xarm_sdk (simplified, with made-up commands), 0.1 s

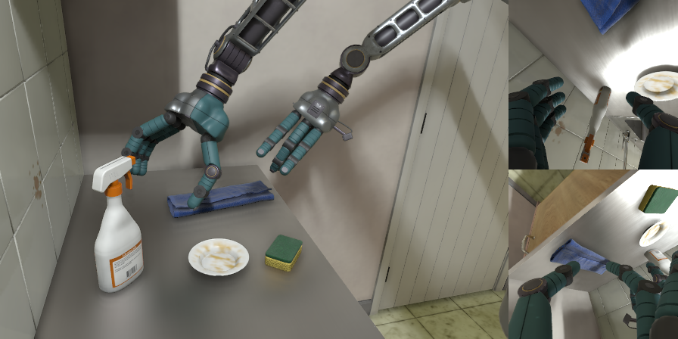R 698 380 144, 14 53 -84, -68 67 31, 59, tips 0 -45 232, 37 164 207, 0 42 235, -37 164 207. L 683 729 159, -8 55 -83, -73 -60 -33, 142, tips 0 92 232, 37 -78 235, 0 -78 235, -37 -80 235. Camera -133 973 553, 78 -48 -39, -50 -86 5
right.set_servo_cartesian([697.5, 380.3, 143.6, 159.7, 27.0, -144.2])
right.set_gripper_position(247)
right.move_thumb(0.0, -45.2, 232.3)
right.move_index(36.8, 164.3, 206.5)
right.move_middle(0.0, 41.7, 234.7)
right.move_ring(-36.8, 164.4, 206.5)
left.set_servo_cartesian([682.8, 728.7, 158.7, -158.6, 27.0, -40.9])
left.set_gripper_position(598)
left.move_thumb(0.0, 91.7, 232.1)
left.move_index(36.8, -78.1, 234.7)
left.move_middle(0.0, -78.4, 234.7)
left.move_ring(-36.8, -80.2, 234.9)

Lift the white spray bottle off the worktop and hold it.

right.set_servo_cartesian([697.6, 380.5, 143.5, 159.6, 27.0, -144.2])
right.set_gripper_position(249)
right.move_thumb(0.0, -44.9, 232.3)
right.move_index(36.9, 164.5, 206.9)
right.move_middle(0.0, 41.3, 234.6)
right.move_ring(-36.9, 163.7, 206.9)
left.set_servo_cartesian([672.0, 733.7, 157.0, -160.3, 34.5, -42.8])
left.set_gripper_position(536)
left.move_thumb(0.0, 81.7, 232.1)
left.move_index(36.9, -73.1, 234.7)
left.move_middle(0.0, -73.4, 234.7)
left.move_ring(-36.9, -70.2, 234.9)
